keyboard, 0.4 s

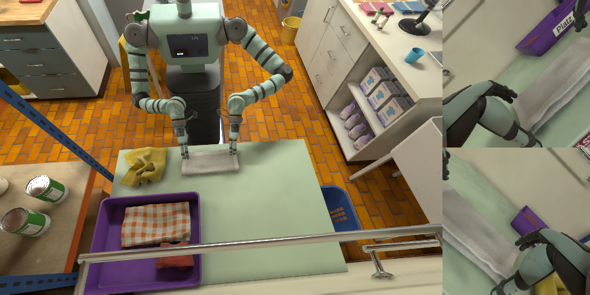R -153 821 462, 10 97 -24, 9 -25 -96, 77, tips 13 -6 104, 18 85 105, 4 84 105. L 55 823 487, -6 97 -24, -5 24 97, 78, tips 13 6 105, 18 -85 105, 3 -84 106. Base. Camera 1716, 1 86 50, 100 -1 0

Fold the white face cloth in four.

R> d1 f12 s2 i14 e1 j5 z4 thumb 0 -3 -1 index 0 4 -1 middle 0 4 0 L> f11 i14 q1 l3 z2 thumb 0 1 -1 index 0 -1 -1 middle 0 -2 -1
